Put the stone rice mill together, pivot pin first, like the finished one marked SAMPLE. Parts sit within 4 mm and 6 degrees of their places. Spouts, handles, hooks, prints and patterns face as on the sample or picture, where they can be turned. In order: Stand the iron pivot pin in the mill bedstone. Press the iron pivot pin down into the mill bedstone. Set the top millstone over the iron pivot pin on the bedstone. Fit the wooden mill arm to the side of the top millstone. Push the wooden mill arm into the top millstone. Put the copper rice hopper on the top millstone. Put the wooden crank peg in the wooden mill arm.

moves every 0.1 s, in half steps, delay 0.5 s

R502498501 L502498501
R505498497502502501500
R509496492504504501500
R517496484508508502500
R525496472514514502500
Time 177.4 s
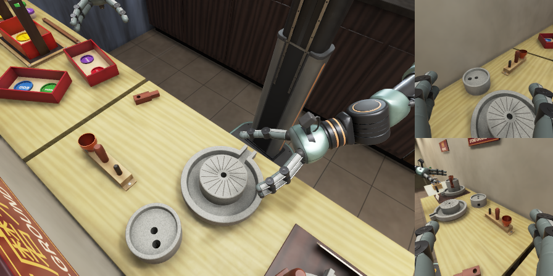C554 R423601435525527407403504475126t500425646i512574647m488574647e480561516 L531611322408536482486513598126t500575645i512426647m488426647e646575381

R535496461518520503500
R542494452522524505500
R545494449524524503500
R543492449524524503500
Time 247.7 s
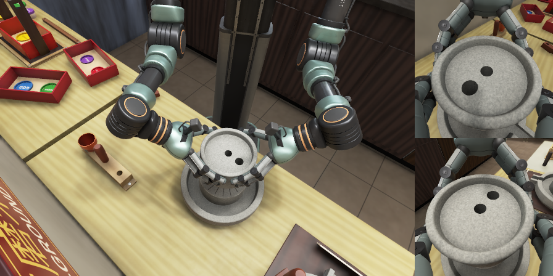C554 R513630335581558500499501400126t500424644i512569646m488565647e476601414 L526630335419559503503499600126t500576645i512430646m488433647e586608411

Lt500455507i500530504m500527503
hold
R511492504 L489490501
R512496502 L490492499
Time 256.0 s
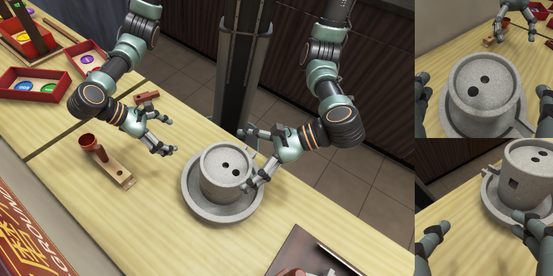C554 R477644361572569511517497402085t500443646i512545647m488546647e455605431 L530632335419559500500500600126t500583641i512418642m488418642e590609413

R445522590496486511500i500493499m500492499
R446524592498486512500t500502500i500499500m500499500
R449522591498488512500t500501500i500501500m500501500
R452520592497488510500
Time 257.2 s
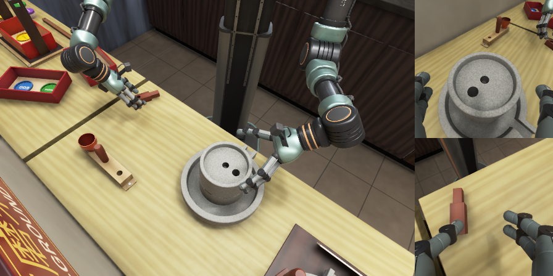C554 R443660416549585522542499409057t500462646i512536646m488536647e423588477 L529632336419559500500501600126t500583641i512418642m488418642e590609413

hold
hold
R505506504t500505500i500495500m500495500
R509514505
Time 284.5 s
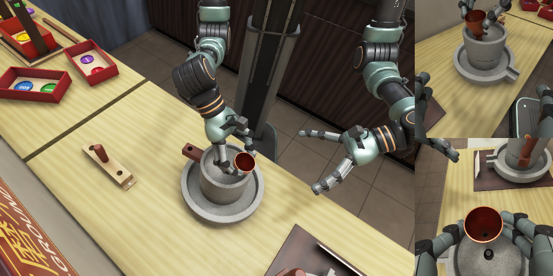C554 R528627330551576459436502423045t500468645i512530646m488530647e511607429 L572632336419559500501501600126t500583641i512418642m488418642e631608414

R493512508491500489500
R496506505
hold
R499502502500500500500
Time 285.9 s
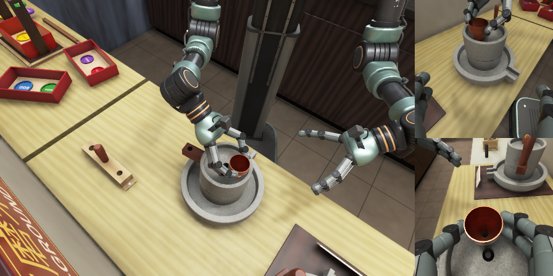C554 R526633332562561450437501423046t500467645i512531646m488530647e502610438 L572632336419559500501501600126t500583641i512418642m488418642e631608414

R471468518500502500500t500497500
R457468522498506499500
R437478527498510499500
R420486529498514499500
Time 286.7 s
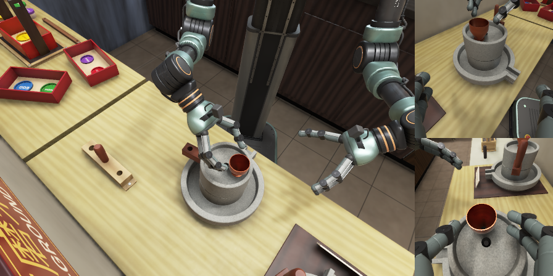C554 R520626335561561449435501424067t500458645i512541646m488541647e496611442 L572632336419559500501500600126t500583641i512418642m488418642e631608414

R392500531496522499500
R391500533498522499500
R391506533498522499500
R394512530497522501500
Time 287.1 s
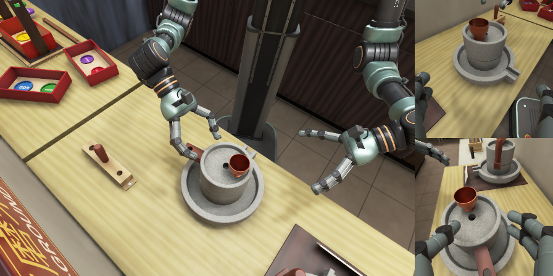C554 R501624341555560442427501432067t500457645i512541646m488541647e477607452 L572632336419559500501500600126t500583641i512418642m488418642e631608414

R394522532496522501500
R398526531496522499500
R398536531498524499500
R403542528498522499500
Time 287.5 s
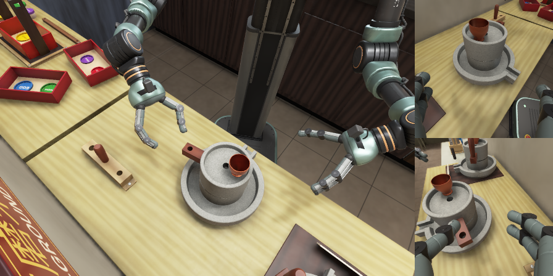C554 R478625347546558433417501444067t500457645i512542646m488541647e455594466 L572632336419559500501500600126t500583641i512418642m488418642e631608414

R408548528496522501500
R412552527496522501500
R421552526498520499500
R435544520498516499500
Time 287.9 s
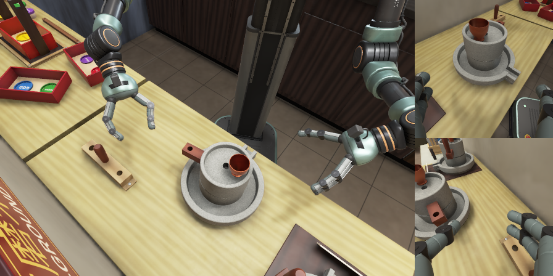C554 R459628353537557426411500455067t500457645i512542646m488541647e443579475 L572632336419559500501501600126t500583641i512418642m488418642e631608414

R454534513500512500500
R474522511500508500500
R490508505
hold
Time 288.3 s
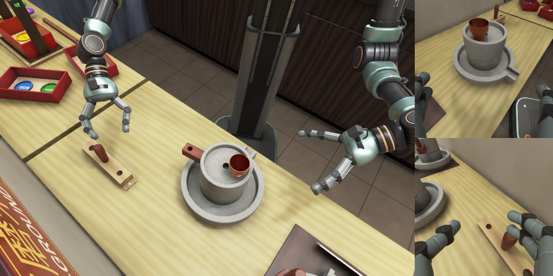C554 R436639359523555420404500472067t500457645i512542646m488541647e442577477 L572632336419559500501501600126t500583641i512418642m488418642e631608414

hold
hold
hold
hold
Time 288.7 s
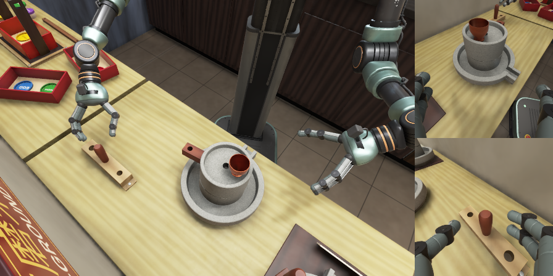C554 R426646362517555418402500480067t500457645i512542646m488541647e444581476 L572632336419559500501501600126t500583641i512418642m488418642e631608414

R504496501
hold
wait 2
R502498501t500505500i500495500m500495500
R503500497
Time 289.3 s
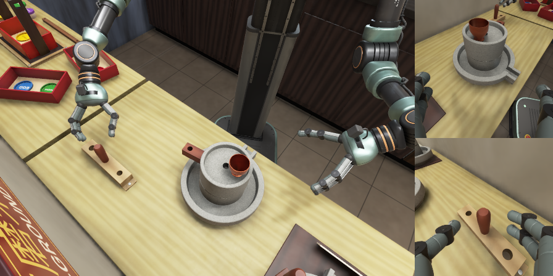C554 R425647362516555418402500481067t500457645i512542646m488541647e444581476 L572632336419559500501501600126t500583641i512418642m488418642e631608414

R504504493t500505500i500495500m500495500
R505508491t500505500i500495500m500495500
R504510489499502502500t500505500i500495500m500495500
R503510490t500505500i500495500m500495500
R504510489t500505500i500495500m500495500
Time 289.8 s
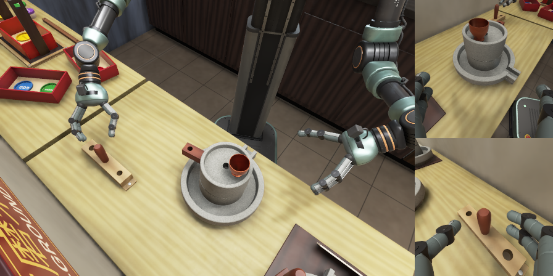C554 R425647362516555418402500481063t500459645i512540646m488539647e444581476 L572632336419559500501501600126t500583641i512418642m488418642e631608414

R505512489t500505500i500495500m500495500
R507514485t500505500i500495500m500495500
R507514483t500505500i500495500m500494500
R504512487t500505500i500496500m500494500
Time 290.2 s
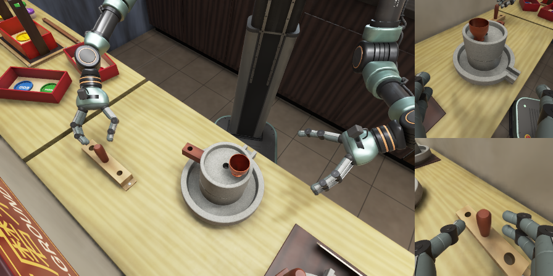C554 R426649359515555418402500481051t500465645i512534646m488534647e446584474 L572632336419559500501501600126t500583641i512418642m488418642e631608414

R504508493t500505500i500496500m500494500
R503502497t500505500i500496500m500494500
Rt500505500i500496500m500494500
Rt500505500i500496500m500494500
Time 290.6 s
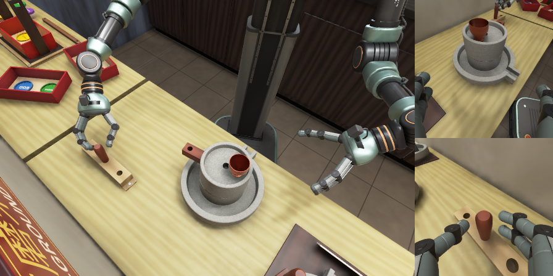C554 R426652356515555418402499481040t500471645i512528646m488528647e449588471 L572632336419559500501501600126t500583641i512418642m488418642e631608414

Rt500505500i500496500m500494500
Rt500499500i500496500m500499499
Ri500496500
Rt500499499i500496500
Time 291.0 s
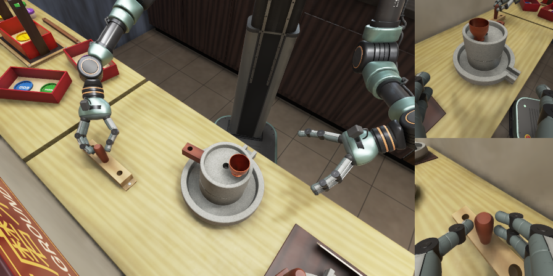C554 R427654354515555418402499481028t500477645i512524646m488521647e451591468 L572632336419559500501501600126t500583641i512418642m488418642e631608414

Ri500496501
Ri500501500
Rt500509497i500495498m500494498
Rt500518494i500488495m500487496
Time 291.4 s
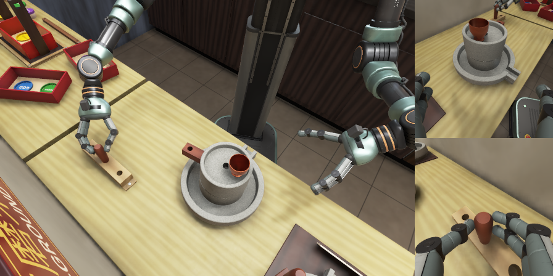C554 R427654354515555418402499481024t500478646i512519646m488519647e451591468 L572632336419559500501501600126t500583641i512418642m488418642e631608414

Rt500524490i500483493m500482493
Rt500522491i500483493
Ri500482493m500482493
hold
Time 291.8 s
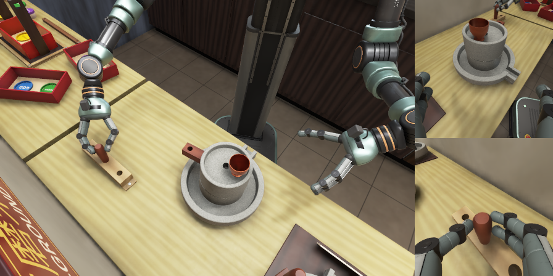C554 R427654354515555418402499481024t500477645i512518647m488519646e451591468 L572632336419559500501501600126t500583641i512418642m488418642e631608414

hold
R501492503
R501486503
R502476501
R504466501
R504456501
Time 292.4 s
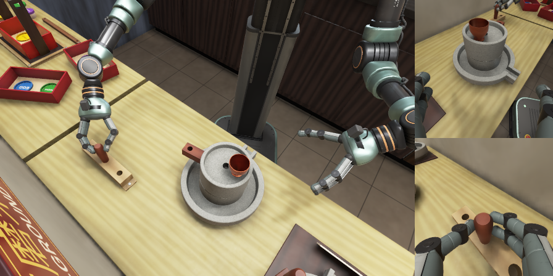C554 R427654354515555418402499481019t500481645i512516646m488518646e451591468 L572632336419559500501501600126t500583641i512418642m488418642e631608414

R508446500498498499500
R521438500498496499500
R535432501500492500500
R554422500500490500500
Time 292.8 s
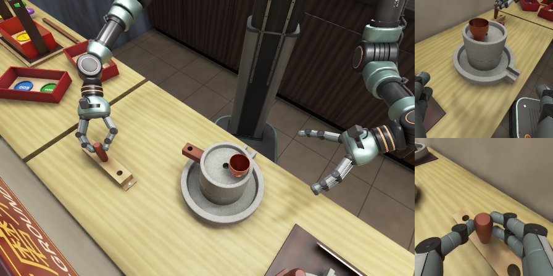C554 R427652354515555418402499481019t500481645i512516646m488518646e450589469 L572632336419559500501501600126t500583641i512418642m488418642e631608414

R571420499500486500500
R586422500498484499500
R593430498498484499500
R599442497500484500500
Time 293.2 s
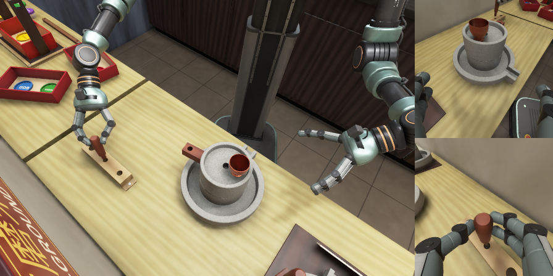C554 R428642354516554418402500480019t500481645i512516646m488517646e445583473 L572632336419559500501501600126t500583641i512418642m488418642e631608414

R606452497500484500500
R612468497500484500500
R616480498498484499500
R618492497498484499500
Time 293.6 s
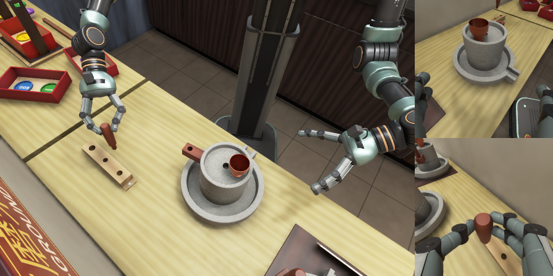C554 R442627354523554419404499472019t500481645i512516646m488517646e437570476 L572632336419559500501501600126t500583641i512418642m488418642e631608414

R614500498500484500500
R601508498500486500500
R589512498500488500500
R561510498500492500500
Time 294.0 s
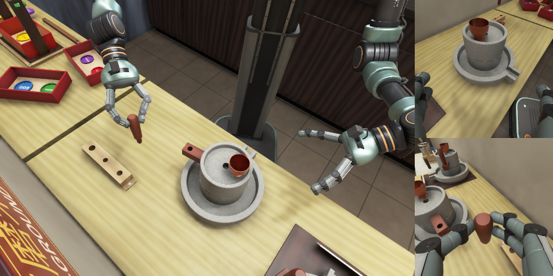C554 R460618353531554422407499463019t500481645i512516646m488517646e437570476 L572632336419559500501500600126t500583641i512418642m488418642e631608414

R537508501500494500500
R518504502
hold
hold
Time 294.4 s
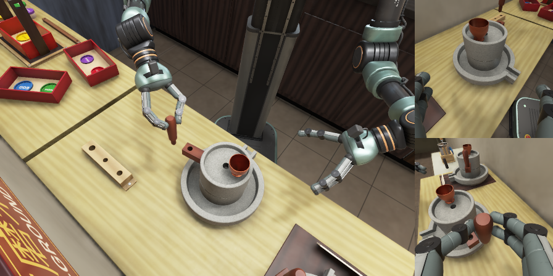C554 R485618352540554426412499452019t500481645i512516646m488517646e454592474 L572632336419559500501501600126t500583641i512418642m488418642e631608414

hold
hold
hold
R499500504
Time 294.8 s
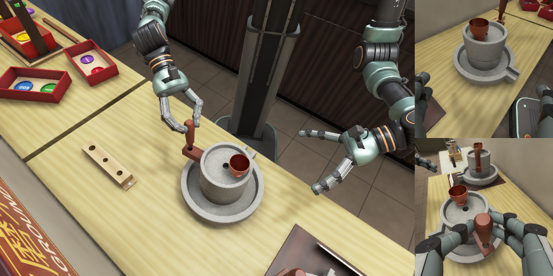C554 R495620351543554428414499448019t500481645i512516646m488517646e465600473 L572632336419559500501501600126t500583641i512418642m488418642e631608414

hold
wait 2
R499500502501500498500
R499504502
R497508503503500499500
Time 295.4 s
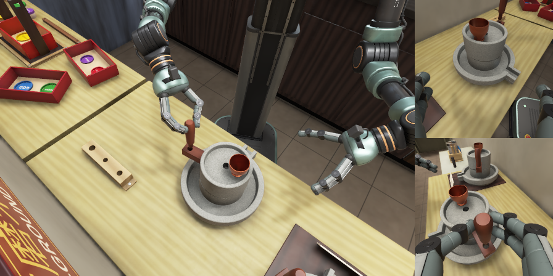C554 R494620351543554428414499448019t500481645i512516646m488517646e465600472 L572632336419559500501501600126t500583641i512418642m488418642e631608414

R495514503503500497500
R495518503
R499518502
R501520503
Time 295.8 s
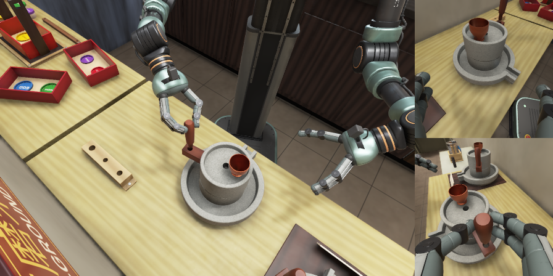C554 R494620352543554428414500448019t500481645i512516646m488517646e464600473 L572632336419559500501501600126t500583641i512418642m488418642e631608414

R504522501
R504520501
R501516503502500501500
R499512502
